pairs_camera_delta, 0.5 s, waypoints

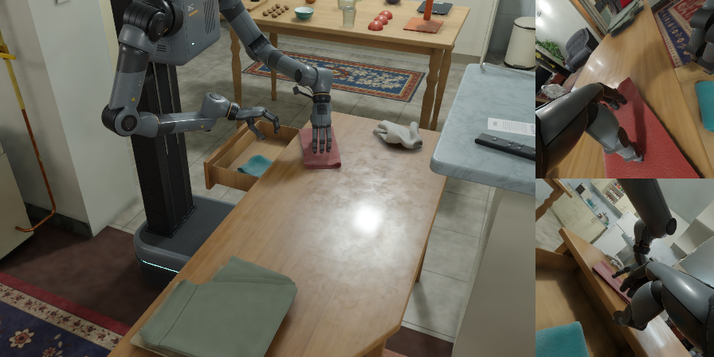R 3 -166 1799, 54 76 35, 84 -50 -22, 38, tips 17 19 124, 26 74 125, 6 74 125, -15 74 121. L 174 -130 1781, 2 82 57, -1 -57 82, 88, tips 17 6 124, 28 -98 125, 6 -99 124, -17 -99 121. Base. Camera 1657, -1 -82 -57

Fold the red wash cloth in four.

R: position x=+0 y=+0 z=+0 grip=+1 thumb thumb_x=+0 thumb_y=+0 thumb_z=+0 index index_x=+0 index_y=+0 index_z=+0 middle middle_x=+0 middle_y=+1 middle_z=+0 ring ring_x=+0 ring_y=+0 ring_z=+0 | L: position x=+0 y=+3 z=+1 grip=+1 thumb thumb_x=+0 thumb_y=-1 thumb_z=+0 index index_x=+0 index_y=+0 index_z=+0 middle middle_x=+0 middle_y=+0 middle_z=+0 ring ring_x=+0 ring_y=+0 ring_z=+0 | base forward=+0 left=+0 turn_left=+0.0
